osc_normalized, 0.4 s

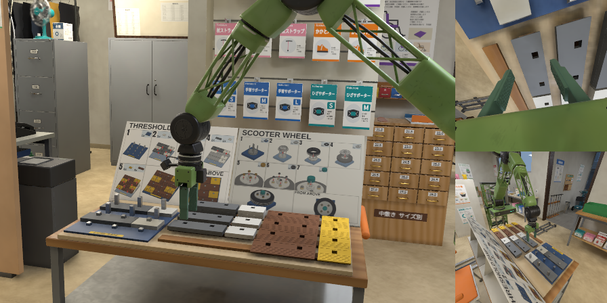R 883 -66 69, 1 0 -100, 1 -100 0, 70. Base. Camera 491 1097 478, 23 -95 -19, -97 -24 3

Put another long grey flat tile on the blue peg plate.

[-0.142, -0.006, -0.086, -0.007, 0.006, 0.001, -0.34, 0.000, 0.000, 0.000]
